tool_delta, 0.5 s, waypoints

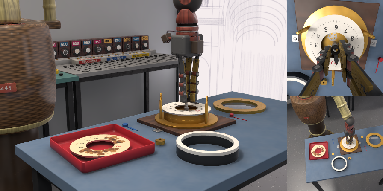R 125 247 1037, 1 100 0, 69 0 72, 18. Camera 334, 0 23 97, 100 1 0

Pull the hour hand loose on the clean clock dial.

R501499503500500501482
